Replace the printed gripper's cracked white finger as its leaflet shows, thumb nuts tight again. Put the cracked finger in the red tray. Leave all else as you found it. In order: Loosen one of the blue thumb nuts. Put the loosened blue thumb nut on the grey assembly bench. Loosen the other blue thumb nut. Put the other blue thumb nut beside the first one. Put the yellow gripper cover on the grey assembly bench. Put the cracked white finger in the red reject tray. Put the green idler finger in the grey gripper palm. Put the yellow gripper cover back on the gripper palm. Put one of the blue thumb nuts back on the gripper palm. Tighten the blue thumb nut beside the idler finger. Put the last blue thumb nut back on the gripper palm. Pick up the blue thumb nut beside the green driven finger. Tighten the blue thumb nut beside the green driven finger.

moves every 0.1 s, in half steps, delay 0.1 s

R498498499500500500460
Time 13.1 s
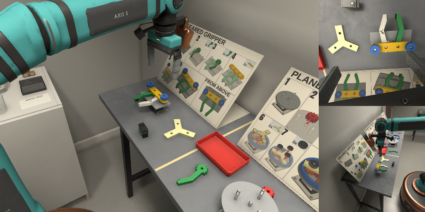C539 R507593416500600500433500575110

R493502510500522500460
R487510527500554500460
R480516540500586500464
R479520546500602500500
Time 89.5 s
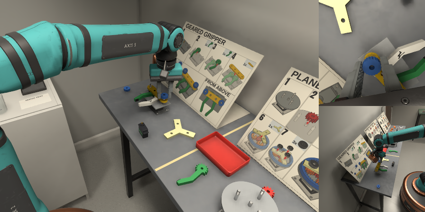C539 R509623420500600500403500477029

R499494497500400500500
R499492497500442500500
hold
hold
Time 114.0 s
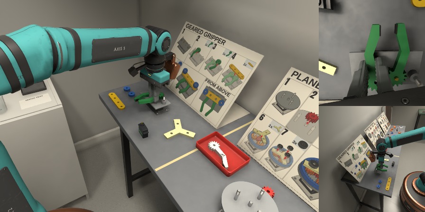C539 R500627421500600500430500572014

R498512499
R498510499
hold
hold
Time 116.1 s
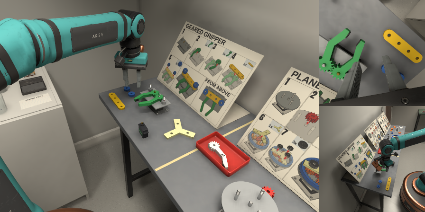C539 R477617430501600500400501505037

R418528532499418502500
R426558527500424500500
R443580520502442501500
R464586510502464501500
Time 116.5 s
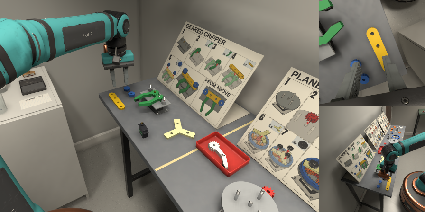C539 R464621436501600499409500460037

R483570503
R494542498
hold
hold
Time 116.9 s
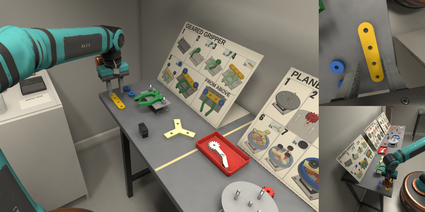C539 R460633437500600500416500446037

hold
hold
R498518499500500500506
R498538499
R498550499
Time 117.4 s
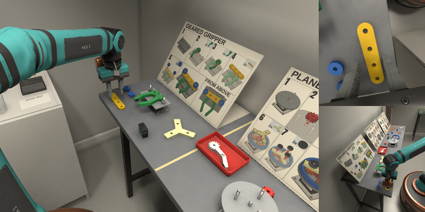C539 R460635437500600500416500446043

R498546499
R499530497
hold
hold
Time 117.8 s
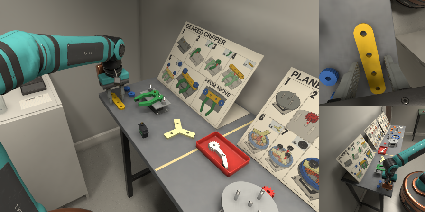C539 R460642437500600500416500446043

hold
hold
R498498499500500500475
hold
hold
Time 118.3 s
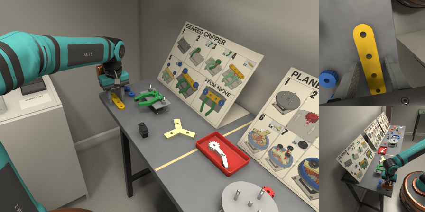C539 R460642437500600500416500446032

hold
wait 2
R501482498
R501456498
R502420497
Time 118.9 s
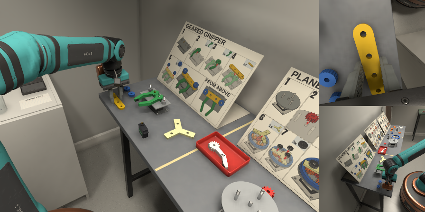C539 R460641438500600500416500446027

R505390496
R521378495
R547382491
R578408485
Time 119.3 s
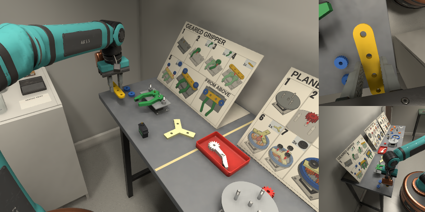C539 R461625437500600500416500446027

R607442481
R627472477
R637490476
R637500476
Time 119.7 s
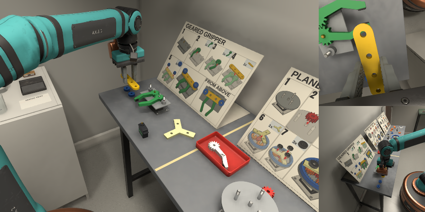C539 R478616435499600500416500446027

R631504477
R610512480
R581524484
R548526489
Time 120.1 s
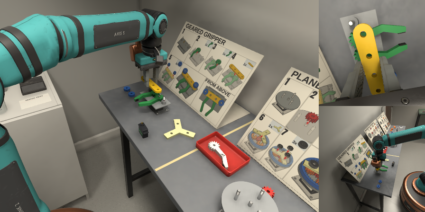C539 R500617431499600500416500446027

R523520494
hold
hold
hold
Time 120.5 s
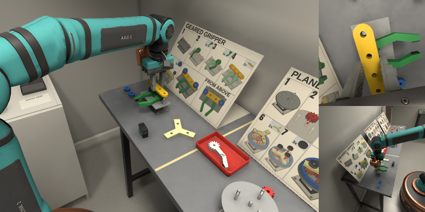C539 R503620431500600500416500446027

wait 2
R498500499
R498504499
R498506499
R498506499
R499504497
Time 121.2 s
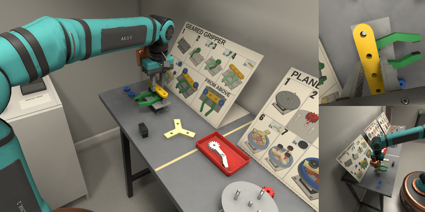C539 R503621431500600500416500446027

R499506497
R499508497
R498512499
R498512499
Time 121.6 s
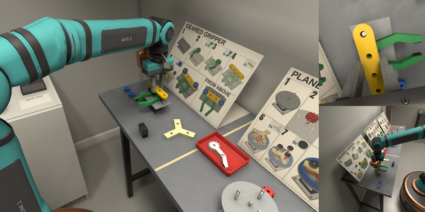C539 R503622431500600500416500446027

R498514499
R499512497
R499512497
R499512497
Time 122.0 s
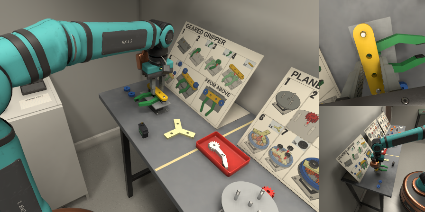C539 R503625431500600500416500446027

R498510499
hold
R498502499
R499500497
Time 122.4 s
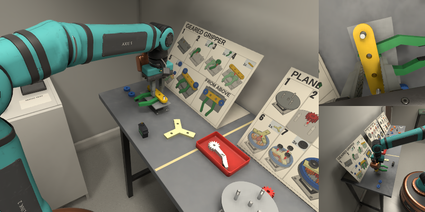C539 R503627431500600500416500446027

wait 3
R498500499500500500515
hold
hold
R499498497
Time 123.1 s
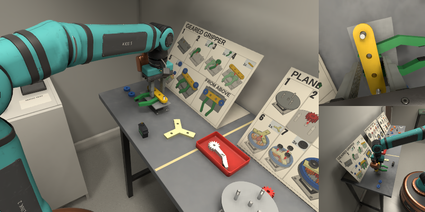C539 R503627431500600500416500446042

R499492497
R496468499
R486442507
R455436527
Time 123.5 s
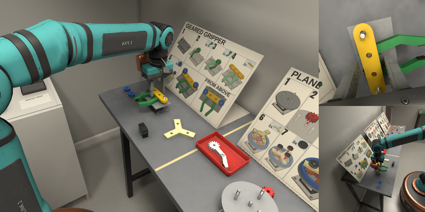C539 R502625431500600500416500446042

R420448550
R391472569
R379494575
R388530569
